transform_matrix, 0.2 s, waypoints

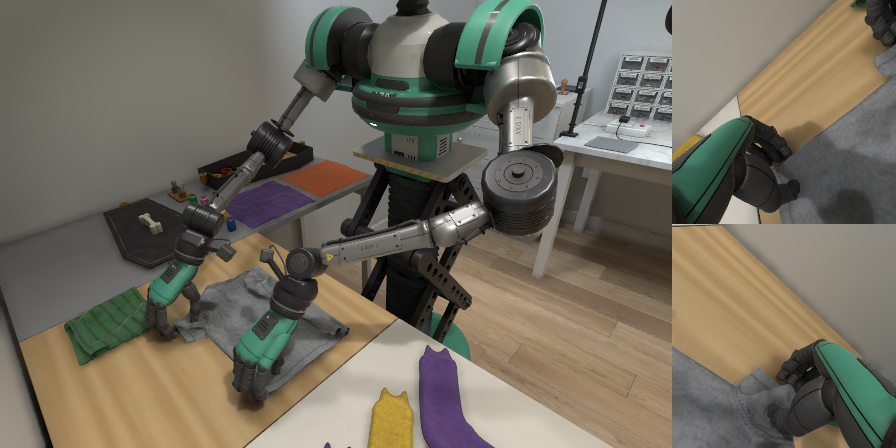R 606 -114 776, 0 -1 -100, 100 5 -1, 31, tips 15 23 124, 21 70 125, 4 70 125, -12 71 122, -27 73 110. L 564 111 776, 0 0 -100, -100 7 0, 31, tips 14 -24 124, 21 -70 126, 4 -70 125, -12 -70 122, -28 -72 109. Base. Camera 771 537 1330, -59 -63 -50, -71 70 -5
right matrix: -0.055 0.998 -0.005 0.606 0.998 0.055 -0.008 -0.114 -0.008 -0.005 -1.000 0.776; gripper: 0.031; thumb: 0.015 0.023 0.124; index: 0.021 0.070 0.125; middle: 0.004 0.070 0.125; ring: -0.012 0.071 0.122; little: -0.027 0.073 0.110
left matrix: -0.066 -0.998 0.001 0.564 -0.998 0.066 0.005 0.111 -0.005 -0.001 -1.000 0.776; gripper: 0.031; thumb: 0.014 -0.024 0.124; index: 0.021 -0.070 0.126; middle: 0.004 -0.070 0.125; ring: -0.012 -0.070 0.122; little: -0.028 -0.072 0.109
base: 0.000 0.000 0.000

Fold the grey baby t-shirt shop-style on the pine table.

right matrix: -0.055 0.998 -0.005 0.606 0.998 0.055 -0.009 -0.114 -0.008 -0.005 -1.000 0.772; gripper: 0.032
left matrix: -0.067 -0.998 0.000 0.564 -0.998 0.067 0.005 0.111 -0.005 0.000 -1.000 0.772; thumb: 0.015 -0.024 0.124; ring: -0.012 -0.070 0.121
